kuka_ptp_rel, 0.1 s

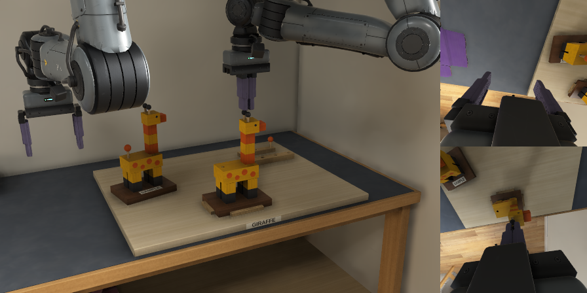R joints -25 13 -28 131 -4 -103 35, 230 -118 262, 0 0 -100, 0 -100 0, 5. L joints -18 -3 10 114 1 -96 -12, 320 300 200, 0 0 -100, 0 -100 0, 94. Torso joints 771. Base. Camera -707 356 522, 87 -38 -33, -40 -91 -2

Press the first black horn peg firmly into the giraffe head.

R: PTP_REL {A1 -0.03, A2 0.06, A3 0.00, A4 -0.29, A5 0.01, A6 0.34, A7 0.03}
R: GRIP(7.6)
